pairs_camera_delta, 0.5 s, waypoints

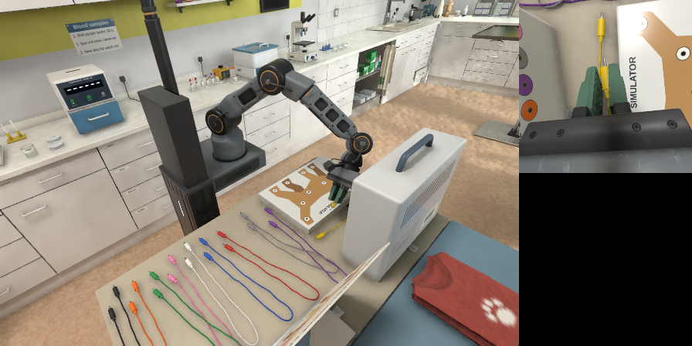R 248 82 862, -34 93 16, -70 -36 62, 11. Base. Camera 699, -8 -81 -58

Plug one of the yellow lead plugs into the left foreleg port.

position x=-31 y=-65 z=+77 rotation rx=+27.7 ry=+14.0 rz=-23.7 grip=-11 | base forward=+0 left=+0 turn_left=+0.1
